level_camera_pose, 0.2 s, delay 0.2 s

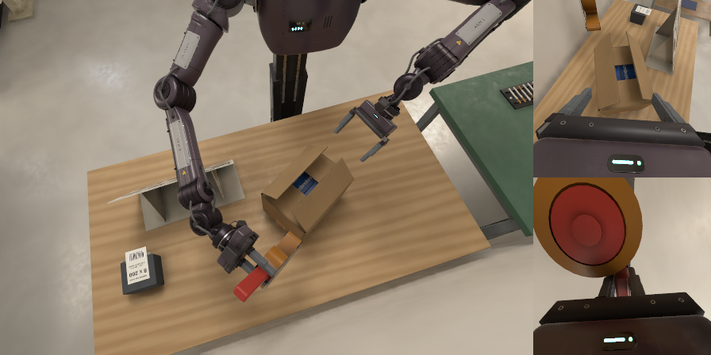R -16 682 28, 76 0 -65, 53 -57 62, 22. L 238 714 405, -58 71 -40, -56 1 83, 109. Base. Camera 1069, -2 92 38, 100 3 0
R496671257576500435553443562022 L559679351442571460444501583109 B500500500

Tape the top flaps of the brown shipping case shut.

R495695257576500435553442562000 L529679355453571448427501568109
